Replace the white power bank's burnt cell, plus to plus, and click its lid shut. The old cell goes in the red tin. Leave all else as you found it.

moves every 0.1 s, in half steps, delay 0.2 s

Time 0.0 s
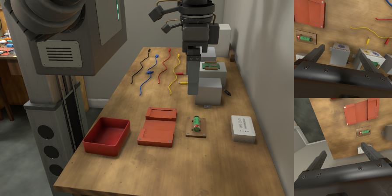C528 R521564376500600500518500598110e501489319 L533588458500600500518500598110e545475500

hold
B495500500
B483500500
B466500500
B453500500
B447500500
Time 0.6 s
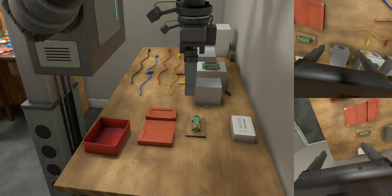C528 R517565377499600500518500598110e494489321 L528589458499600500518500598110e539475501

B448500500
B456500500
B471500500
B488500500
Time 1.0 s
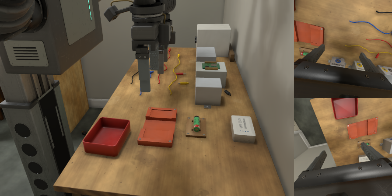C528 R493563381501600500518500598110e474489324 L504588463501600500518500598110e518475505

hold
hold
hold
hold
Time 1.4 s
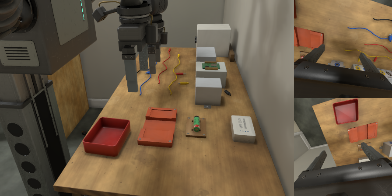C528 R492564381500600500518500598110e471489325 L503588463500600500518500598110e515475506

R498500502500502500484 L494498499498498502466
R523512510500508500500e512492516 L499502494490492513500
R554530519500518500500e525484532 L502508486480484527500
R586546530500542500500e541476559 L505512479467474545500
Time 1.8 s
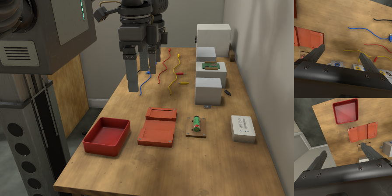C528 R492565382500600500520500598094e472488326 L502588462497600498516503599102e516476508

R609556540500568500500e555480576 L506512473456464558500
R619564541500584500500e566506579 L507510469451456565500
R621566541500588498500 L507506467453454565500
R619568539500590498500 L508506463455452566500
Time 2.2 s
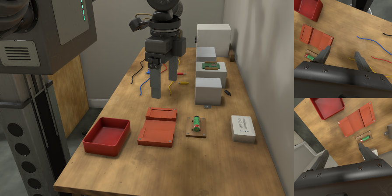C528 R512576389499600500557501582094e482486339 L503590457466588467487530595076e524494533

R620570537500592498500 L512504461455448566500
R619572539500590498500 L516504464457444564500
R619574541500590498500 L521504467459442564500
R613574542500586498500 L523504467460440562500
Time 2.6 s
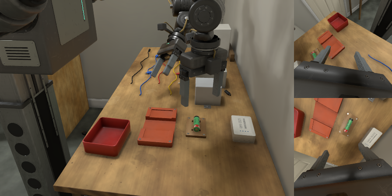C528 R536590396499600500594501534094e496499355 L506591450452554431441539571076e523522553

R604572537500578498500 L527504468462438561500
R581564527498554498500 L529506468465436557500e447630538
R554548519498528498500 L531506470470438552500e450614520
R527526510500510498500 L524506477475448541500
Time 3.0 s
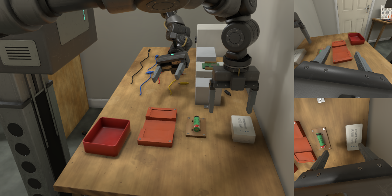C528 R558605403499600500598501481094e505515376 L512593443477512403404516525076e514549564

L517504482483460530500
L510502489490478515500
R498502500500500498500 L503500492
L500500498498498502500
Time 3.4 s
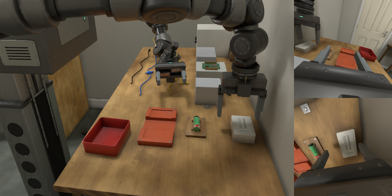C528 R560607404500600500598500479094e506518382 L515594440498501400400500502076e508563565

hold
R500498500
R504510501 L500498498
R514528502 L500498498
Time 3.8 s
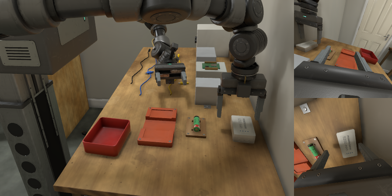C528 R560607404500600500598500478094e506518381 L515594440499499400400500501076e507564565

R515546504
R512548504
R502538502
hold
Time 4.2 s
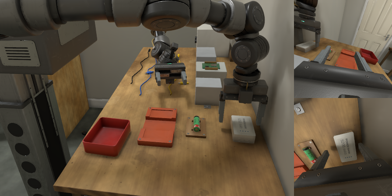C528 R563615405500600500598500479094e507525387 L516594440499499400400500501076e507564565

hold
R500498498
hold
hold
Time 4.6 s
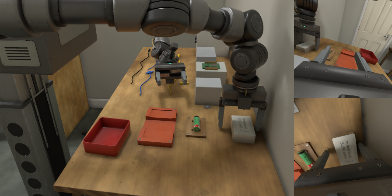C528 R562617405500600500598500479094e506526387 L515594440499500400400500501076e507564565

hold
R500500500500500500460
R500500500500500500460
R500500500500500500460
hold
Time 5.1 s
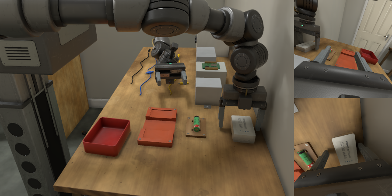C528 R562617405500600500598500479093e507526387 L516594440499500400400500501076e507564565

R500500500500500500460
R500500500500500500460
R500500500500500500490
R500500500500500500490
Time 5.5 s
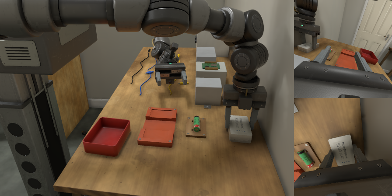C528 R563617405500600500598500478058e506526387 L516594440499500400400500501076e507564565

R500488500500500500490
R500466500
R493446505
R479440517
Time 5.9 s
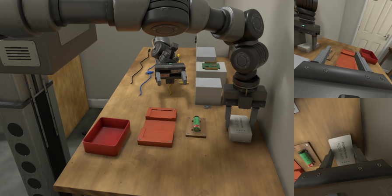C528 R563614405500600500598500479057e507524386 L516594440499500400400500501076e507564565

R460436534500496500500
R441430551500492502500
R427426565500488502500e487422480
R417424574500488502500e485420492
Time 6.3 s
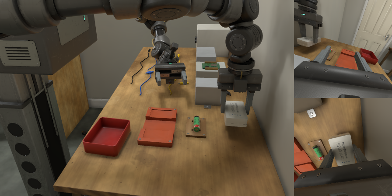C528 R554600413500600500598500482057e506514381 L516594440499500400400500501076e507564565

R413428575500488502500e483420505
R411434579502488502500e484432512
R409442579500488502500e486444522
R408448583500488502500e483440532
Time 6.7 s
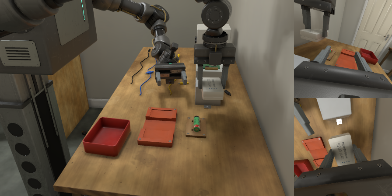C528 R539588426500600500599500489057e502498380 L515594440499499400400500501076e507564565

R410462581500488502500e485450544
R413482577500490502500e491470547
R429510562500492502500e500498538
R458536538
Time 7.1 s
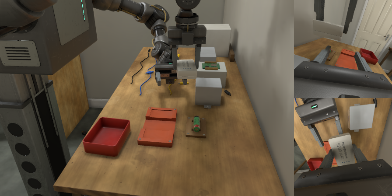C528 R521580442500600499600500497057e500489388 L515594440499499400400500501076e507564565

R481548517502498500500
R493548505
R498534502
hold
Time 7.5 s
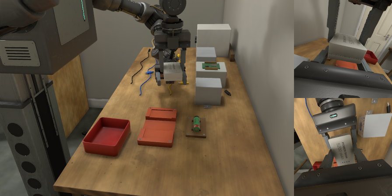C528 R516588447500600500600500499057e502494392 L516594440499500400400500501076e507564565

R500502500
hold
hold
hold
